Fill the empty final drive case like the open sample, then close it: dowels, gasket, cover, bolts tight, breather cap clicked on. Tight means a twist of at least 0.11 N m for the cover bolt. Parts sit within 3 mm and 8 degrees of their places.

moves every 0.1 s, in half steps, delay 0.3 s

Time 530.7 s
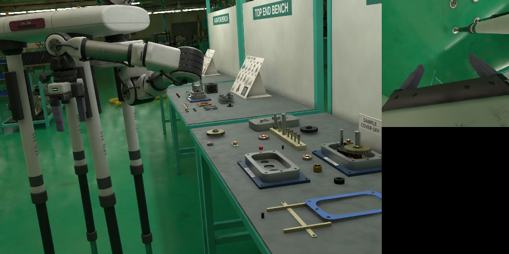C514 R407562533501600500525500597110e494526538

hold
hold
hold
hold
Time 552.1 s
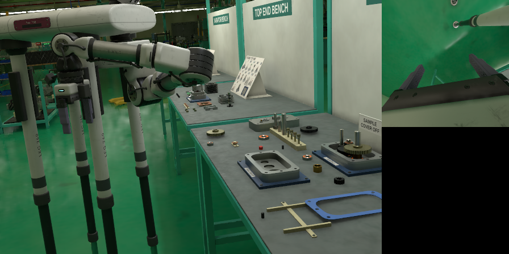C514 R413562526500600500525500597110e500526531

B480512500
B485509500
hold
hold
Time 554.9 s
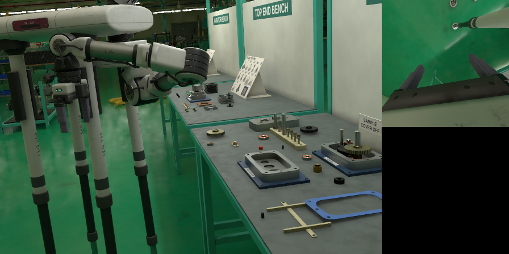C514 R408562532501600500525500597110e495526538

hold
hold
hold
hold
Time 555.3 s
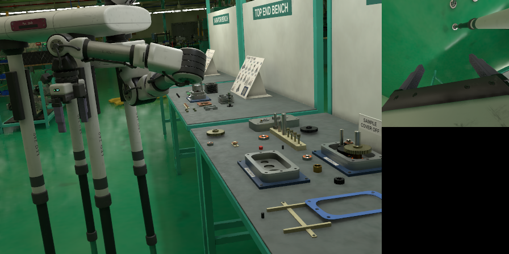C514 R408562532500600500525500597110e495526537

hold
B501499500
B509496500
B519492500
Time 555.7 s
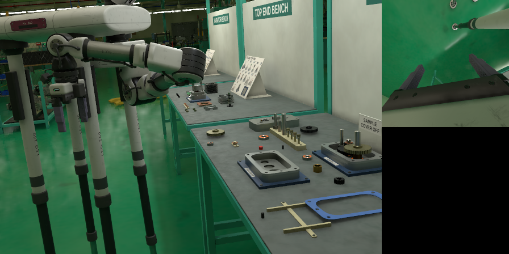C514 R408562532500600500525500597110e495526537

B523490500
B517493500
hold
hold
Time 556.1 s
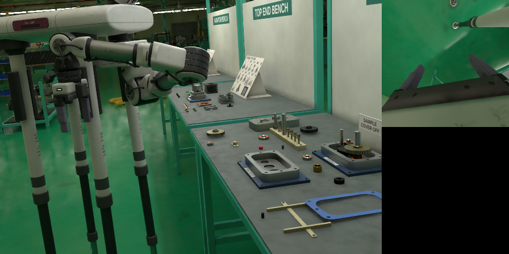C514 R412562529500600500525500597110e498526535

hold
hold
hold
hold
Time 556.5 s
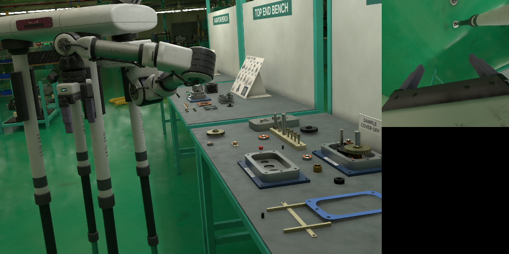C514 R415562527500600500525500597110e502526532

hold
B496501500
B487504500
B479507500
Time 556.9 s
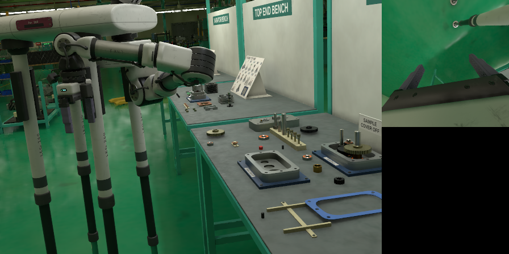C514 R415562527500600500525500597110e502526532

B480507500
hold
hold
hold
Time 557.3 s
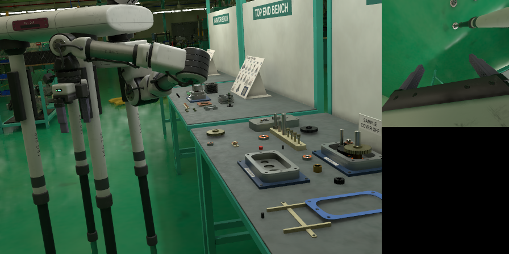C514 R408562531501600500525500597110e496526536

hold
hold
hold
hold
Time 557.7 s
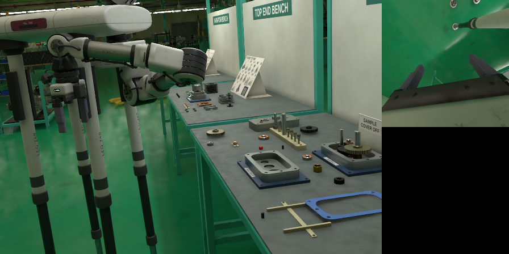C514 R408562531500600500525500597110e496526536

B502500500
B511499500
B524498500
B530497500
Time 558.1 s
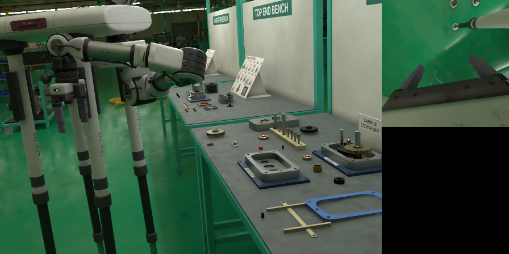C514 R408562531500600500525500597110e496526536

B524498500
hold
hold
hold
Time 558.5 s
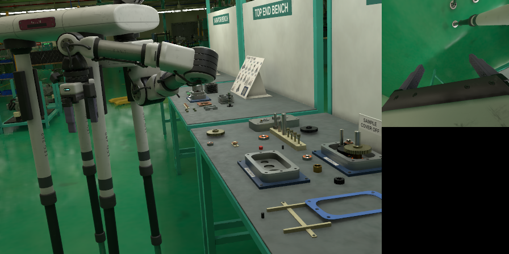C514 R419562527500600500525500597110e506526533

hold
hold
hold
hold
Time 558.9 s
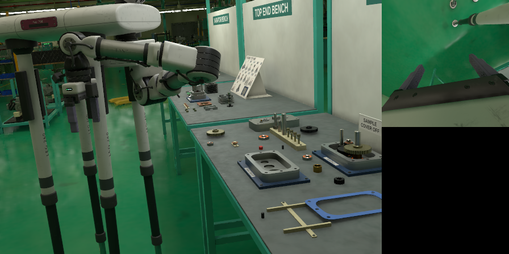C514 R418562527500600500525500597110e506526533

B495502500
B487507500
B481511500
B483510500
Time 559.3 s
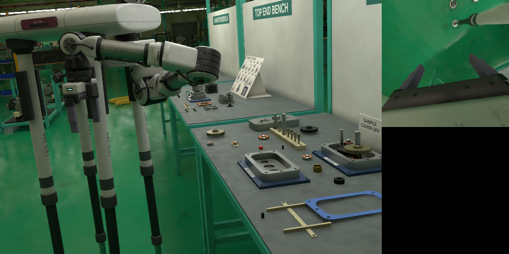C514 R418562527500600500525500597110e506526533

hold
hold
hold
hold
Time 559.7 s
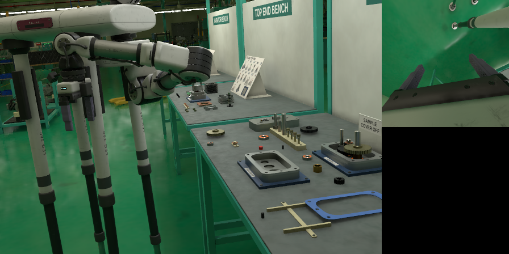C514 R412562533501600500525500597110e500526538

hold
hold
hold
B502499500
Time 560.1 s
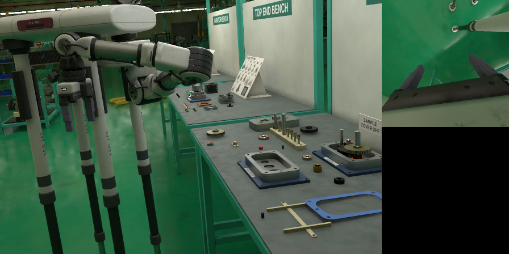C514 R413562532500600500525500597110e500526538

B510495500
B520490500
B522489500
B514493500
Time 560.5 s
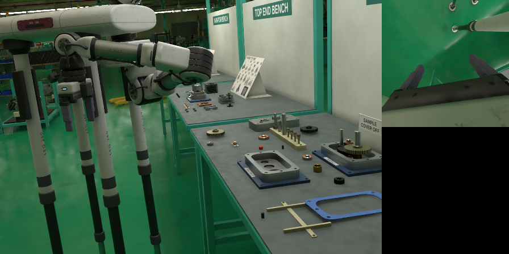C514 R413562532500600500525500597110e501526538

hold
hold
hold
hold
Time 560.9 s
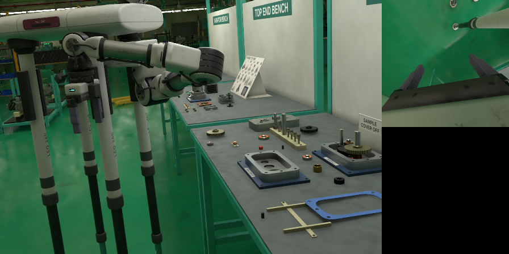C514 R420562526500600500525500597110e507526532

hold
hold
B498501500
B490506500
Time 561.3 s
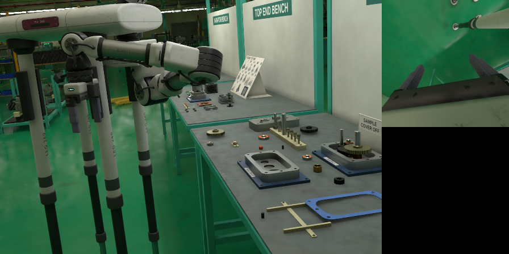C514 R419562527500600500525500597110e507526532

B480511500
B477512500
B485508500
hold
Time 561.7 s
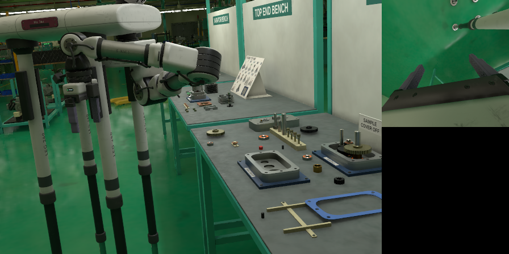C514 R416562530500600500525500597110e503526536

hold
hold
hold
hold
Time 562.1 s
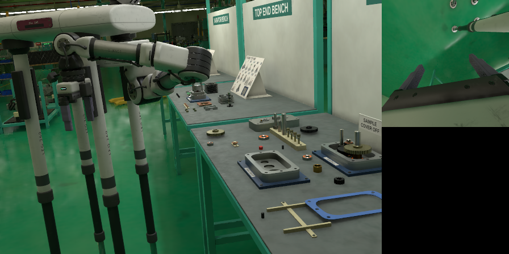C514 R413562533500600500525500597110e500526539

hold
B502499500
B509495500
B518489500
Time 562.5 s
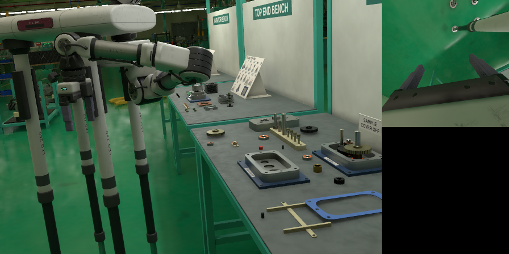C514 R413562533500600500525500597110e500526538

B522487500
B516491500
hold
hold
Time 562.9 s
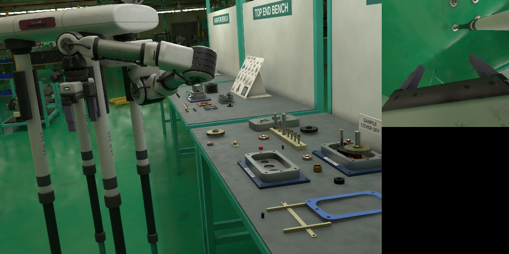C514 R418562528500600500525500597110e505526533

hold
hold
hold
hold
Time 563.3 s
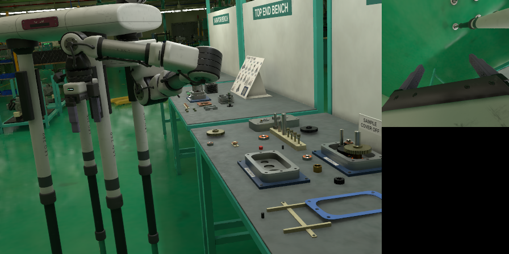C514 R419562527500600500525500597110e507526532

hold
hold
B499501500
B492505500
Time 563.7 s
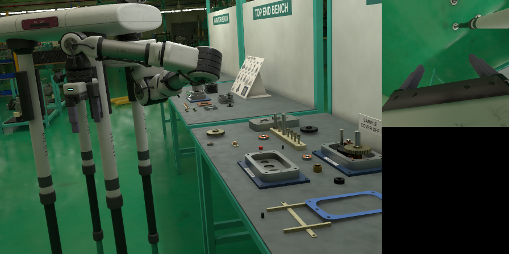C514 R419562527500600500525500597110e506526532

B482510500
B478512500
B484509500
hold
hold
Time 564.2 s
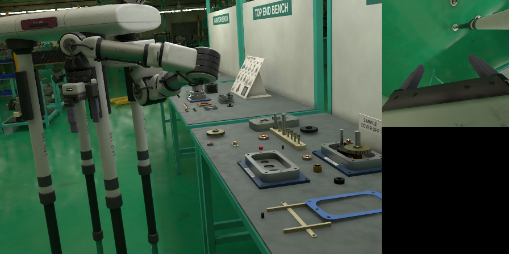C514 R417562529500600500525500597110e504526535

hold
hold
hold
hold
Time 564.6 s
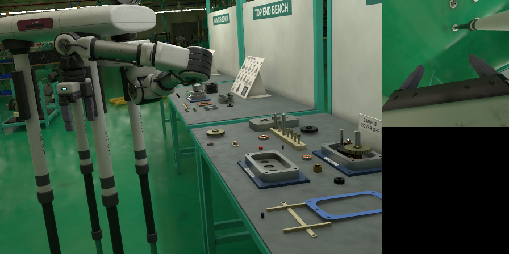C514 R413562533500600500525500597110e500526538

hold
hold
hold
B492503500
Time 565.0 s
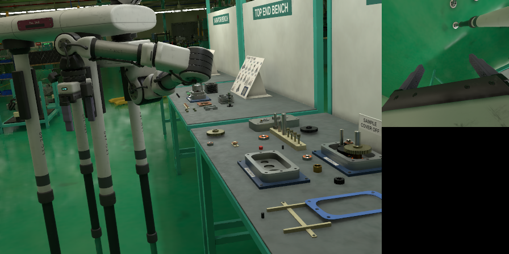C514 R413562533500600500525500597110e500526538

B482507500
B476510500
B481508500
hold
hold
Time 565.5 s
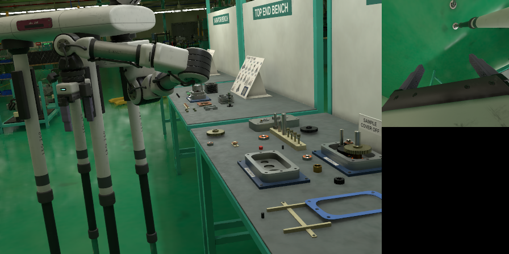C514 R409562536500600500525500597110e495526542

hold
hold
hold
hold
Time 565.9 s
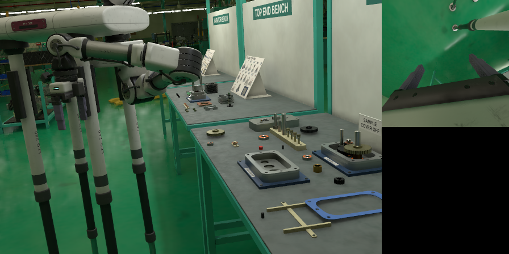C514 R406562538500600500525500597110e493526544

hold
hold
hold
B507497500
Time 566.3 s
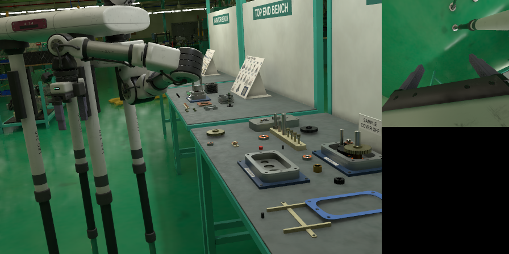C514 R406562538500600500525500597110e493526544

B517492500
B524488500
B521490500
hold
hold
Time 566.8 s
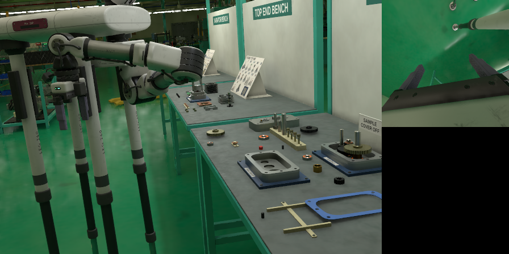C514 R410562535500600500525500597110e498526539

hold
hold
hold
hold
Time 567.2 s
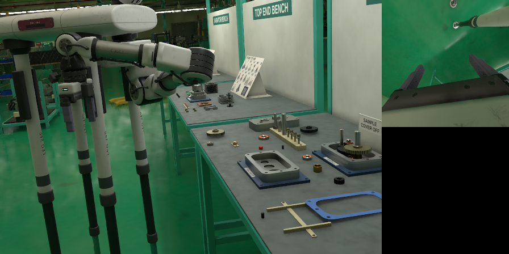C514 R413562532500600500525500597110e501526538

hold
hold
hold
B505497500
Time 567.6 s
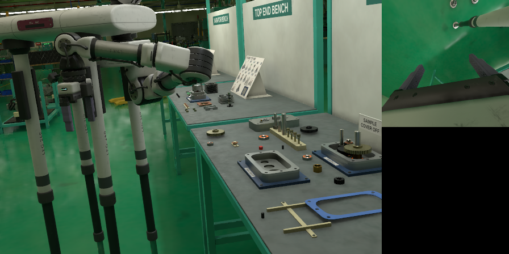C514 R413562532500600500525500597110e500526538

B513492500
B519488500
B517490500
hold
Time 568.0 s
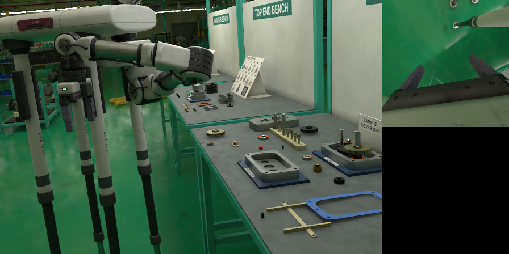C514 R413562532500600500525500597110e501526537

hold
hold
hold
hold
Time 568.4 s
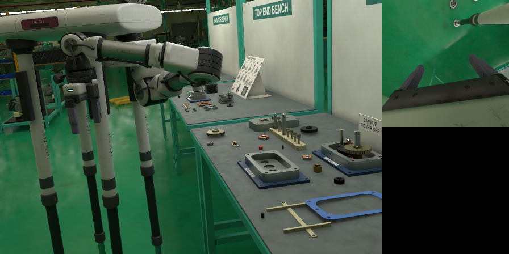C514 R419562526500600500525500597110e506526532

hold
hold
hold
hold
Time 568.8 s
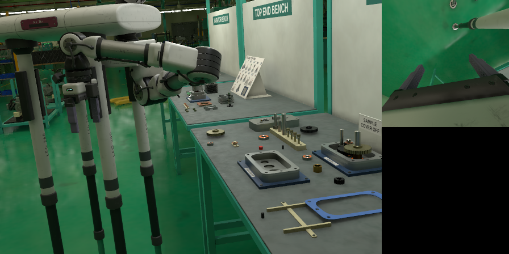C514 R419562527500600500525500597110e506526532

B493501500
B480502500
B470502500
B471502500
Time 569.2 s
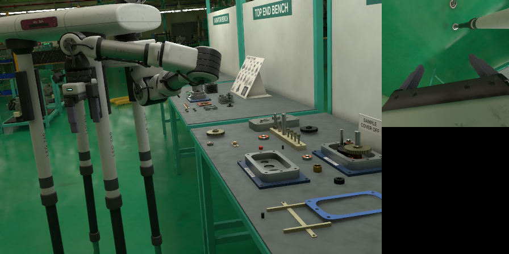C514 R419562527500600500525500597110e505526532

B484502500
hold
hold
hold
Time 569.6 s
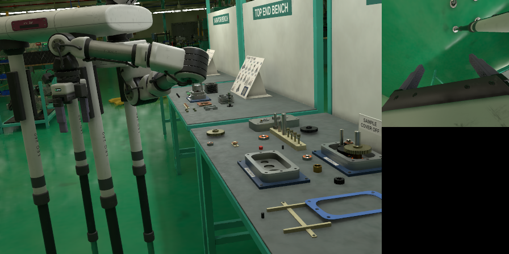C514 R408562530501600500525500597110e496526536

hold
hold
hold
hold
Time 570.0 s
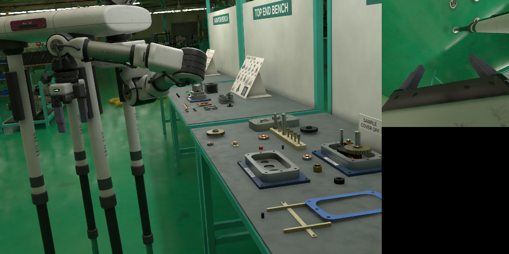C514 R408562530500600500525500597110e495526536

hold
B503500500
B513500500
B525499500
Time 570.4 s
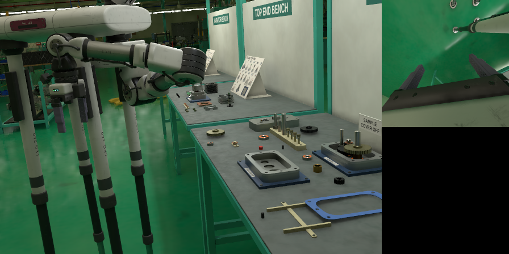C514 R408562530500600500525500597110e495526536

B530499500
B523500500
hold
hold
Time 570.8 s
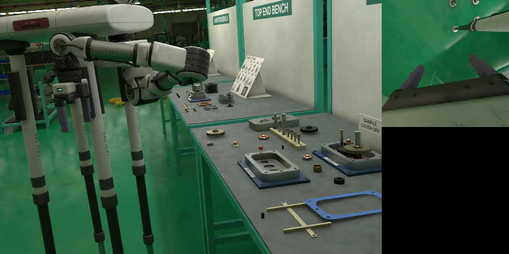C514 R413562529501600500525500597110e500526535

hold
hold
hold
hold
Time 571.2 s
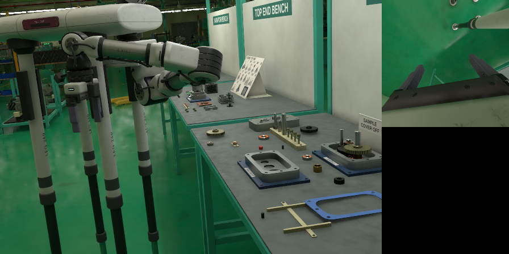C514 R419562528500600500525500597110e506526533

hold
hold
hold
B493500500
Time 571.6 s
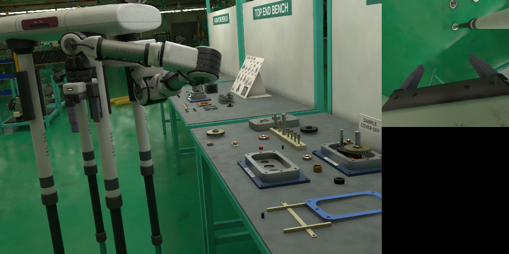C514 R419562528500600500525500597110e506526533

B481501500
B471502500
B472502500
B484501500
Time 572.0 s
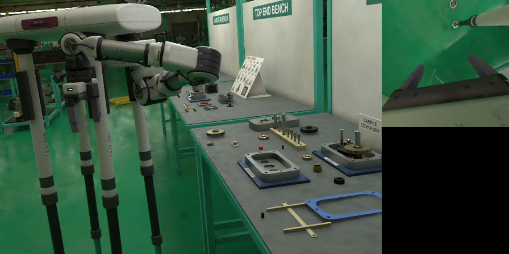C514 R417562528500600500525500597110e503526534

hold
hold
hold
hold
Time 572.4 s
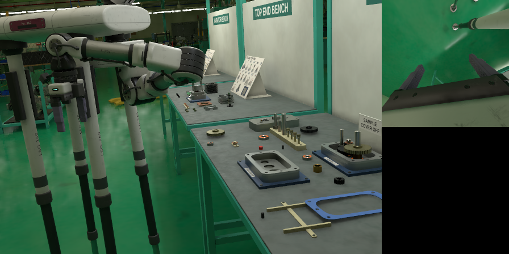C514 R407562531501600500525500597110e495526537

hold
hold
B503500500
B512498500
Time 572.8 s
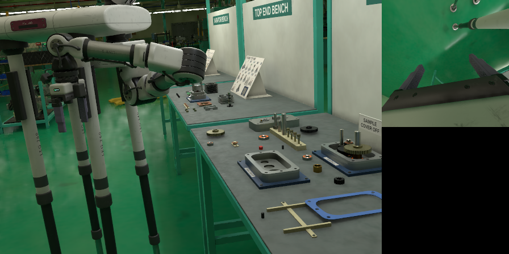C514 R408562531500600500525500597110e496526536

B524496500
B529496500
B523497500
hold
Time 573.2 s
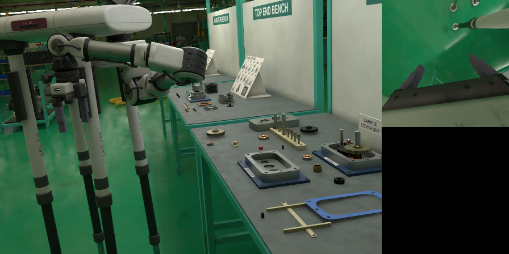C514 R411562530501600500525500597110e500526534

hold
hold
hold
hold
